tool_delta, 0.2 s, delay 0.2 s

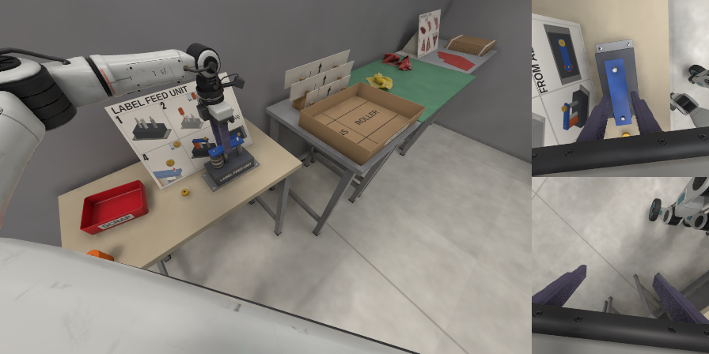R 546 204 58, 0 100 0, -97 0 24, 128. L -146 410 470, 0 100 -1, 63 0 -78, 41. Camera 546, 0 78 63, 100 0 0

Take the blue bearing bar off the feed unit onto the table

R500500500500500500500 L500500492500500500459
